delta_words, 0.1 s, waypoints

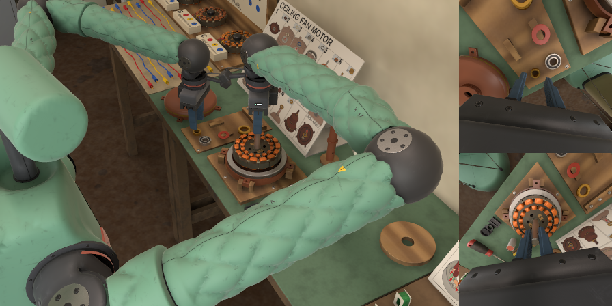R 67 816 1063, 0 100 0, 6 0 100, 15. L -98 908 1212, 0 100 0, -32 0 -95, 37. Camera 963, 0 65 76, 100 1 0

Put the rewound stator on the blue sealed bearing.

R down 4 tipaway 0 close 15 L right 0
